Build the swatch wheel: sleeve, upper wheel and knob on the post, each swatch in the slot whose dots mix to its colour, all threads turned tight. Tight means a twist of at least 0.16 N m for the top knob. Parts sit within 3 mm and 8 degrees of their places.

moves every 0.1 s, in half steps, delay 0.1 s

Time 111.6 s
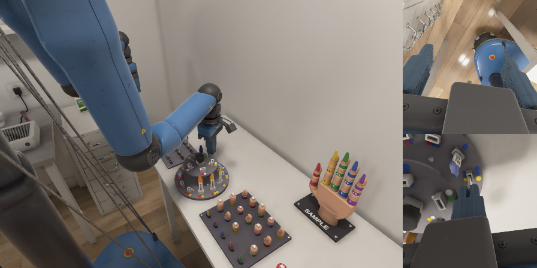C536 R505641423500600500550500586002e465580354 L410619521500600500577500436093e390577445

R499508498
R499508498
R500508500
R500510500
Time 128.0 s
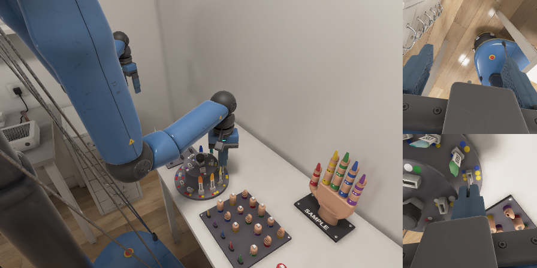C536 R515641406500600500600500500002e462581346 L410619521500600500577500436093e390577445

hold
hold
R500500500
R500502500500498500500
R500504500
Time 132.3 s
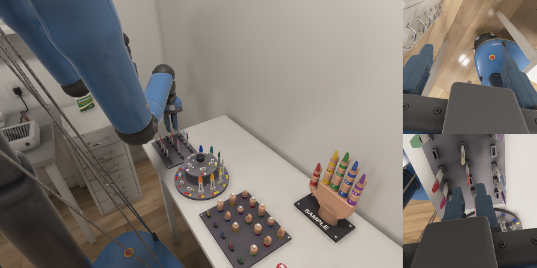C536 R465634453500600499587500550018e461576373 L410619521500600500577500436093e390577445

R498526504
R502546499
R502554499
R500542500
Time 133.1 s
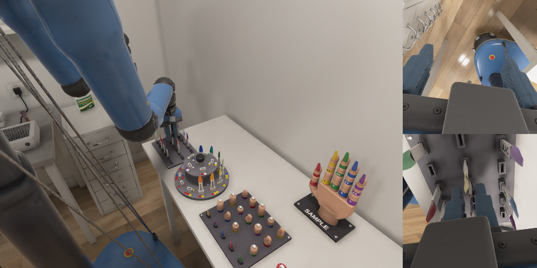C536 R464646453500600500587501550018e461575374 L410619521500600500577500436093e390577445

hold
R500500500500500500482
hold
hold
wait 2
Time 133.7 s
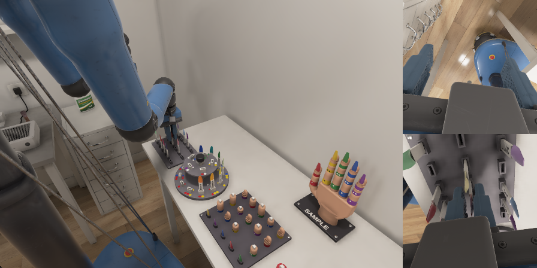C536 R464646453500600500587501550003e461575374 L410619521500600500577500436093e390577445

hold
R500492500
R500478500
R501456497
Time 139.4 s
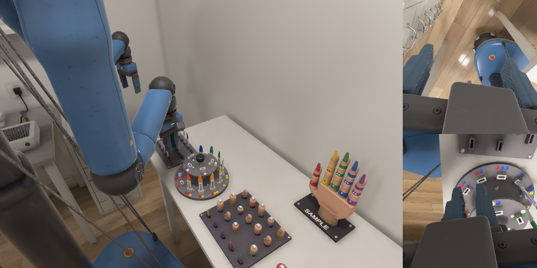C536 R467631422501600500573500568018e459581343 L410619521500600500577500436093e390577445

R445500598501526502500
R449498591501524502500
R455500579500520500500
R468506557500516500500
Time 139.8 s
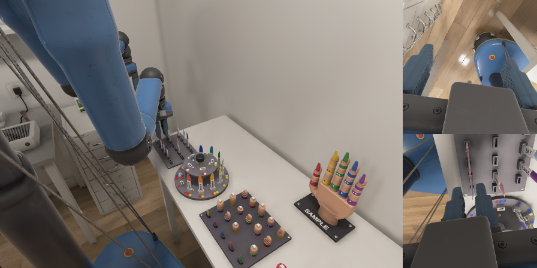C536 R456632442501600500584500554018e459579362 L410619521500600500577500436093e390577445

R481518536501510502500
R490536515
R497550502
R502552499
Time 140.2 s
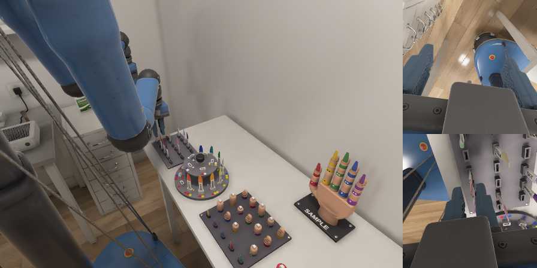C536 R453639447500600500587500550018e458577367 L410619521500600500577500436093e390577445

R502542499
R500528500
R498516501
R500506500
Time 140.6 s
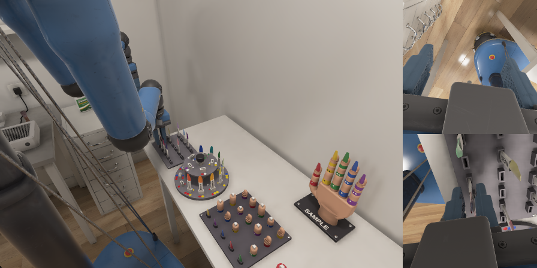C536 R453646447500600500586500550018e458577368 L410619521500600500577500436093e390577445

hold
hold
hold
R500500500500500500482
hold
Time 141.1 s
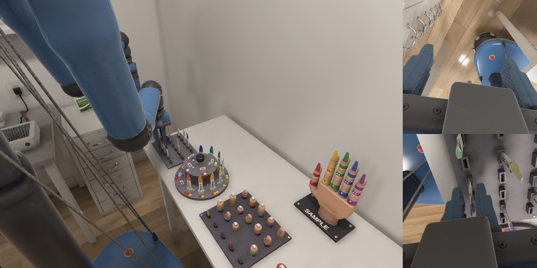C536 R453646447500600500586500550018e458577368 L410619520500600500577500436093e390577445

hold
hold
hold
hold
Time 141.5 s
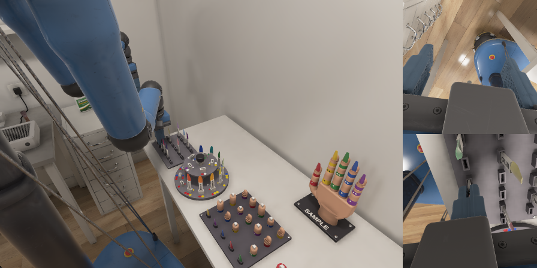C536 R453646447500600500586500550002e458577368 L410619521500600500577500436093e390577445

R500494500
R500480500
R500460500
R500434500
R501418497
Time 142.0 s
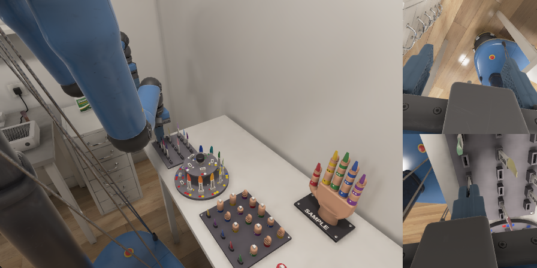C536 R453640447500600500586500550002e458577367 L410619521500600500577500436093e390577445

R503420489
R509436476
R523462455
R534484435
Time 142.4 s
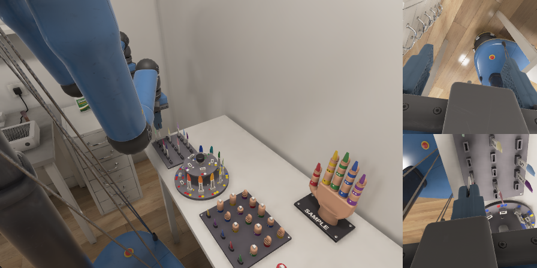C536 R455624443500600500586500550002e459579363 L410619521500600500577500436093e390577445

R542498416
R548502406
R549508403
R548520406
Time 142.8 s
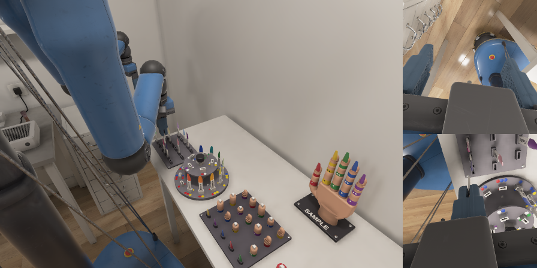C536 R465623425499600500586500550002e459581344 L410619520500600500577500436093e390577445

R548544406
R545560410
R540564420
R531554437
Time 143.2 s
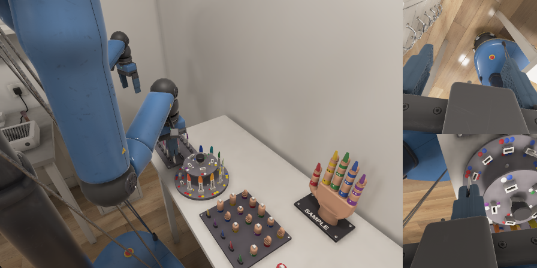C536 R475634405499600500586501550002e454579326 L410619521500600500577500436093e390577445

R520536459
R512520477
R506508490
hold
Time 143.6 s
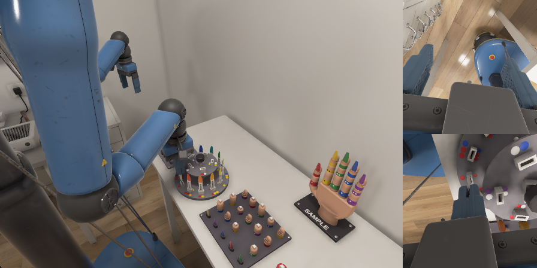C536 R479641397500600500586500550002e451578322 L410619520500600500577500436093e390577445

hold
R498500501
R500502500
R500504500
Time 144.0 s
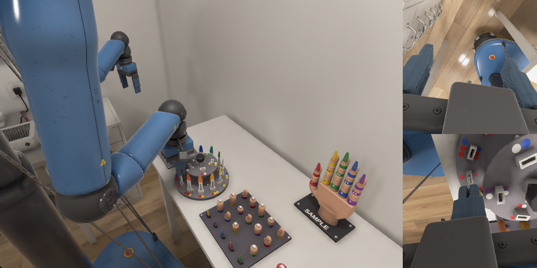C536 R479641396500600500586500550002e451578322 L410619520500600500577500436093e390577445

R500506500
R500508500
R500508500
R500508500
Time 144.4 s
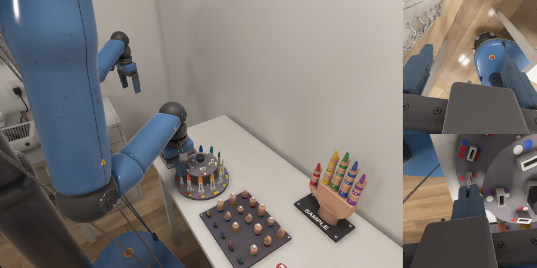C536 R479643396500600500586500550002e451578322 L410619521500600500577500436093e390577445

R500510500
R500510500
R500508500
R500508500
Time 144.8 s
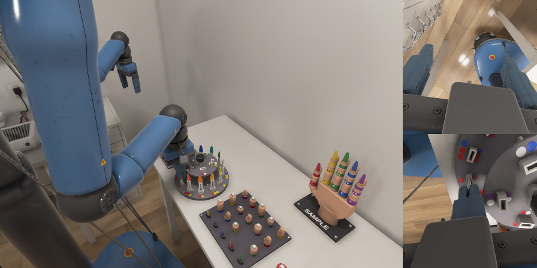C536 R479645396500600500586500550002e451578322 L410619520500600500577500436093e390577445

R500506500
hold
hold
R500502500500500500510
R500502500500500500508
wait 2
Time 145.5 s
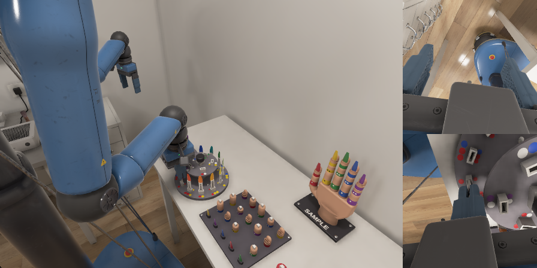C536 R479645396500600500586500550002e452578322 L410619520500600500577500436093e390577445

hold
hold
R499492498
R499476498
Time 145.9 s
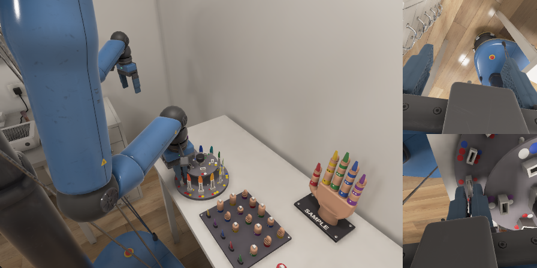C536 R479646396500600500586500550010e451578322 L410619521500600500577500436093e390577445

R500460500
R500444500
R498442501
R497464506
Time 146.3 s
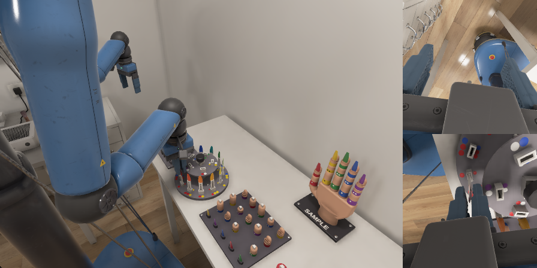C536 R479636396500600500586500550010e451578321 L410619520500600500577500436093e390577445

R492488518500500500508
R482498538
R470500561
R460500583
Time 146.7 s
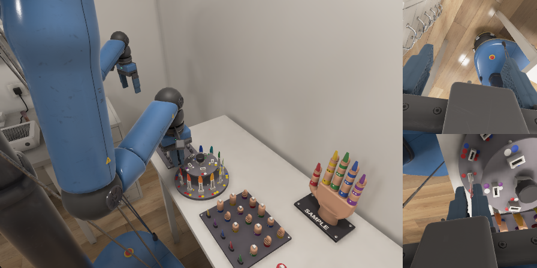C536 R476633402500600500586500550010e455579327 L410619520500600500577500436093e390577445

R451500597
R450498602
R451498599
R454498593
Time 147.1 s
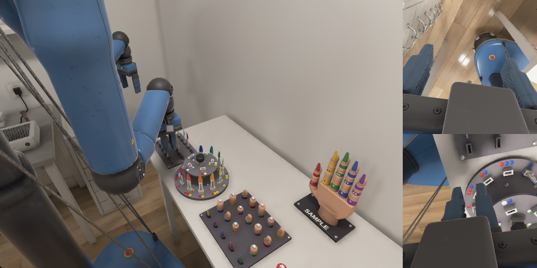C536 R466633424500600500586500550018e460581347 L410619521500600500577500436093e390577445

R460498580
R471500558
R483508535
R493524516
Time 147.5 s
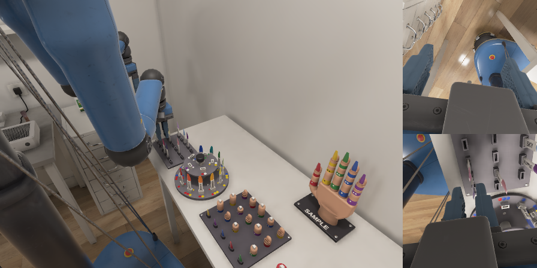C536 R458633439500600500586500550018e459579360 L410619521500600500577500436093e390577445

R498538504
R499550498
R501550497
R502538499
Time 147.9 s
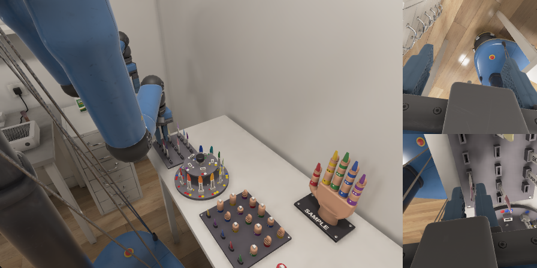C536 R457642440500600500586500550018e459579360 L410619520500600500577500436093e390577445

R500520500
R500506500
hold
hold
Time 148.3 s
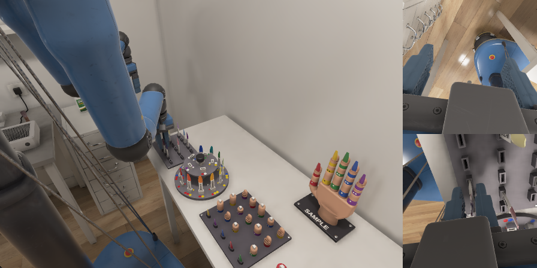C536 R457646440500600500586500550018e459579361 L410619521500600500577500436093e390577445

R500500500500500500482
hold
hold
hold
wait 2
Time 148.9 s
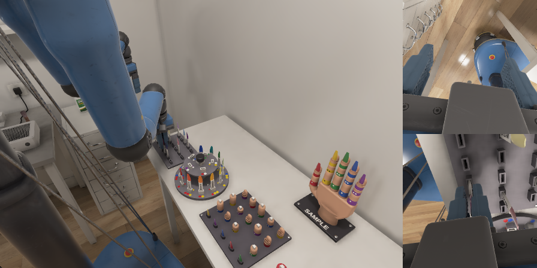C536 R457646440500600500586500550002e459579361 L410619521500600500577500436093e390577445

R500492500
R500476500
R499456498
R499428498
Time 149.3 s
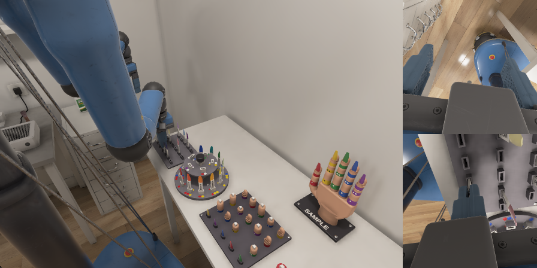C536 R457643440500600500586500550002e459579360 L410619521500600500577500436093e390577445

R502412496500502500500
R508416486500506500500
R517434470498514501500
R533464444497526499500
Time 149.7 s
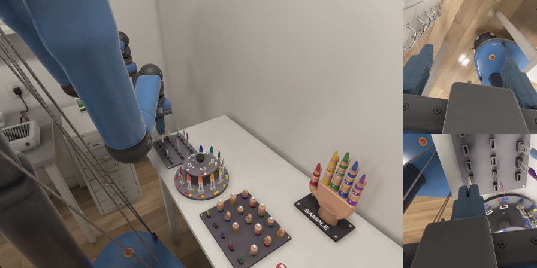C536 R458625438500600501588500547002e459579358 L410619521500600500577500436093e390577445

R545500421499534498500
R552536406500540500500
R553560403500542500500
R547570413500538500500
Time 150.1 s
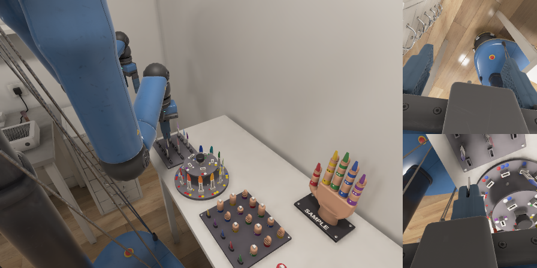C536 R468628420499600500598501522002e459581339 L410619521500600500577500436093e390577445

R538566430499532498500
R526548453499522498500
R515528473499512498500
hold
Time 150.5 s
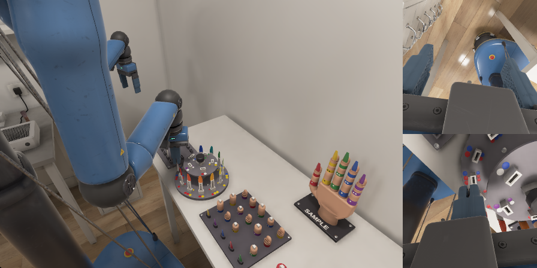C536 R476640407500600500600500501002e456579329 L410619520500600500577500436093e390577445

R501502497
hold
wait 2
R500502500
R502504499
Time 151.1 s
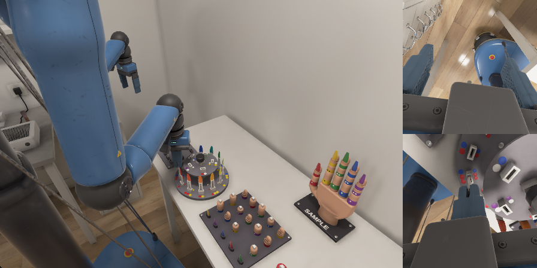C536 R476641406500600500600500500002e456579329 L410619520500600500577500436093e390577445

R502506499
R499508498
R500510500
R500510500
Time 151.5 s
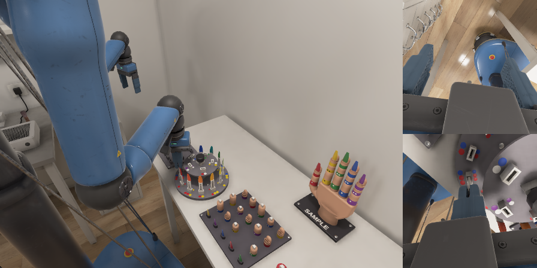C536 R476643406500600500600500500002e456579329 L410619521500600500577500436093e390577445

R500508500
R500508500
R500510500
R500508500
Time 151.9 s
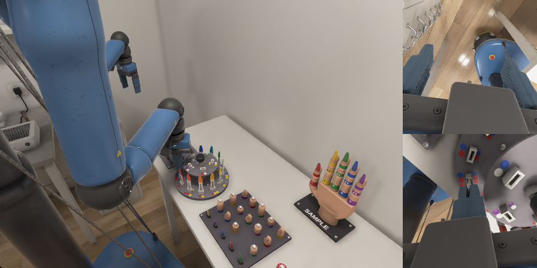C536 R476645406500600500600500500002e456579329 L410619521500600500577500436093e390577445

hold
hold
R500500500500500500510
R500500500500500500508
hold
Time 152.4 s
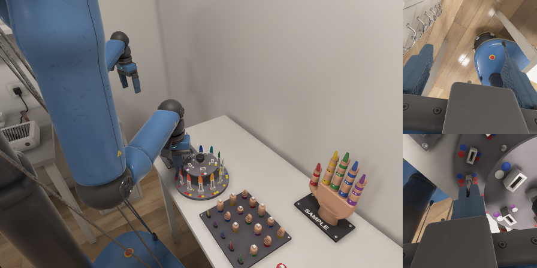C536 R476645406500600500600500500002e456579329 L410619520500600500577500436093e390577445

hold
hold
hold
R500494500
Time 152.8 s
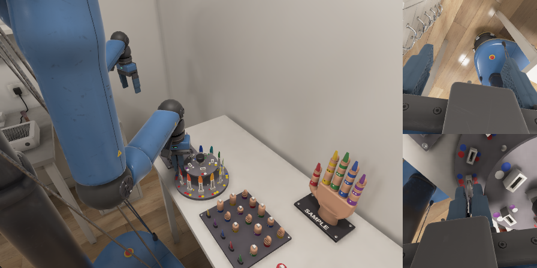C536 R476645406500600500600500500010e456580329 L410619521500600500577500436093e390577445

R500478500
R500460500
R499448498
R499450498
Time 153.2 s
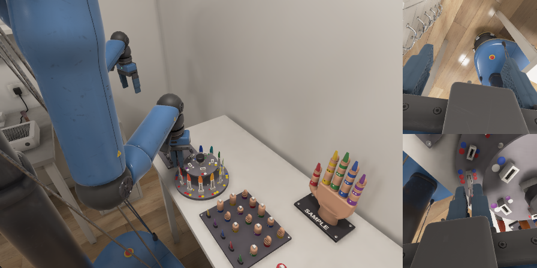C536 R476638406500600500600500500010e456579329 L410619521500600500577500436093e390577445

R500470500
R500490509500496500508
R503498526500490500500
R506500547500484500500
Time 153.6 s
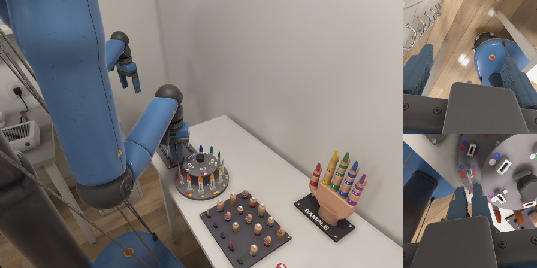C536 R477634409500600500600500504018e456580331 L410619520500600500577500436093e390577445

R509500576500474500500
R510500598500466500500
R511498609500464500500
R511498609500464500500
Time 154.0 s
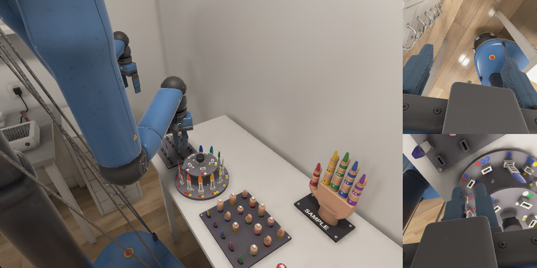C536 R479634428500600500596500527018e461580351 L410619521500600500577500436093e390577445

R509498601501464502500
R507498586501470502500
R507498561502480499500
R505504536502488499500
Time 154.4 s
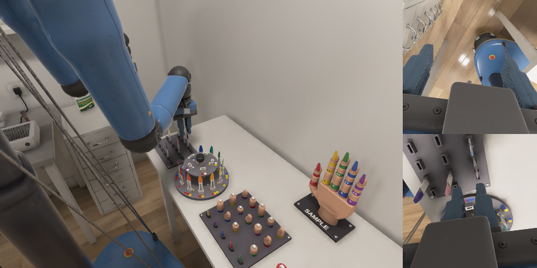C536 R481634447500600500588500547018e465577369 L410619521500600500577500436093e390577445

R502518515500494500500
R500532504
R499548498
R500550500
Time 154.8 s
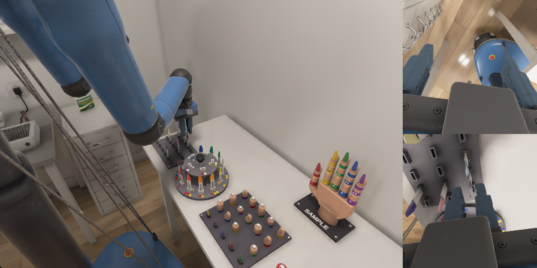C536 R481641449500600499587500550018e465576372 L410619520500600500577500436093e390577445

R500538500
R500520500
hold
hold
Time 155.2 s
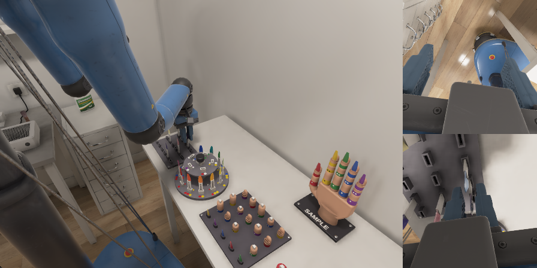C536 R481646450500600499587500550018e465576372 L410619521500600500577500436093e390577445

R499500498
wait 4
R499500498500500500482
hold
hold
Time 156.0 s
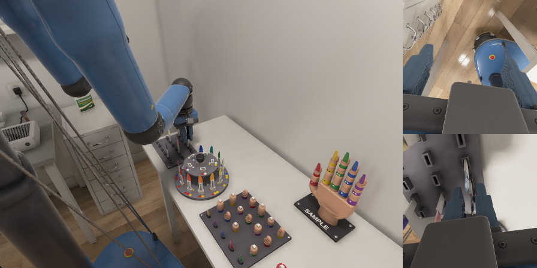C536 R481646449500600499587500550018e465576372 L410619521500600500577500436093e390577445

hold
hold
hold
R500494500
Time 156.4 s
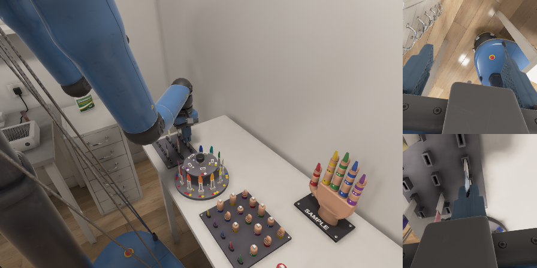C536 R481646449500600500587500550002e465576372 L410619521500600500577500436093e390577445

R500478500
R499466498
R500464491500504500500
R500472479500518500500
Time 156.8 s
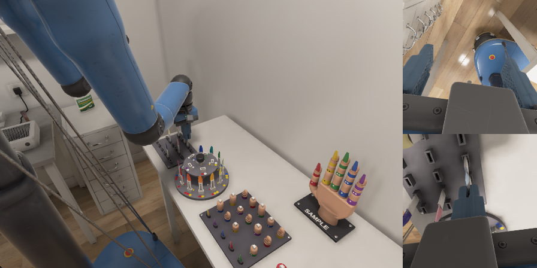C536 R481641449500600500587500549002e465576370 L410619521500600500577500436093e390577445

R499488457500540500500
R495502431500562500500
R495508406500582500500
R493508396500590500500
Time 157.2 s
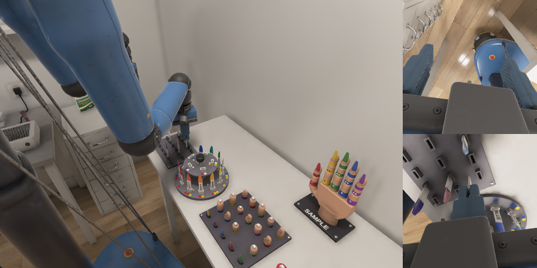C536 R480639437500600500599500515002e462580356 L410619521500600500577500436093e390577445

R493506403500586500500
R495506422500570500500
R498504448498548501500
R499504473498528501500
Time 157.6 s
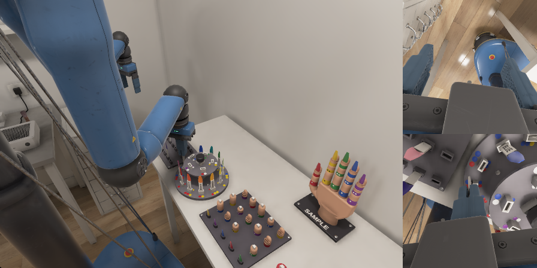C536 R479641418500600500591500458002e458581340 L410618520500600500577500436093e390577445

R499502489
hold
R500500500500500500500
hold
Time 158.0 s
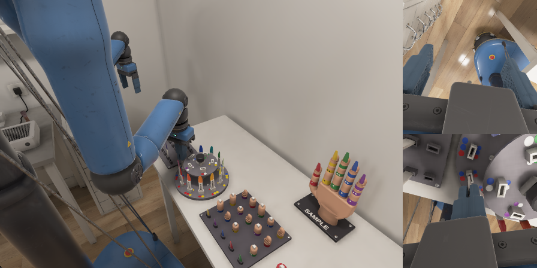C536 R479641416500600500587500450002e458580339 L410619521500600500577500436093e390577445

hold
R502502499
R502504499
R500506500
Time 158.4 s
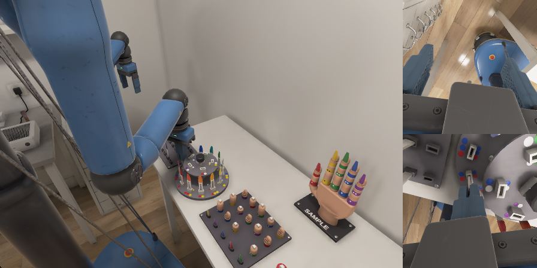C536 R479642416500600500587500450002e458580339 L410619520500600500577500436093e390577445

R500508500
R500510500
R499510498
R500508500
